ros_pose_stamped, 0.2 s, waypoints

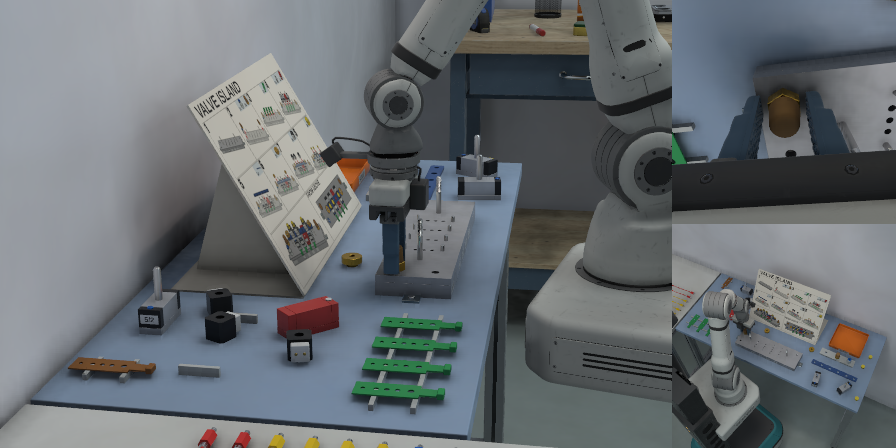R 356 172 46, 0 -1 -100, 19 -98 1, 34. Camera -178 1516 566, 40 -86 -31, -91 -41 -2
pose: {position: {x: 0.3558, y: 0.1718, z: 0.0457}, orientation: {x: 0.995, y: 0.096, z: 0.001, w: 0.003}}
gripper: {position: 0.0342}

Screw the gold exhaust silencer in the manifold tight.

pose: {position: {x: 0.3559, y: 0.1714, z: 0.0460}, orientation: {x: 0.934, y: 0.358, z: 0.001, w: 0.002}}
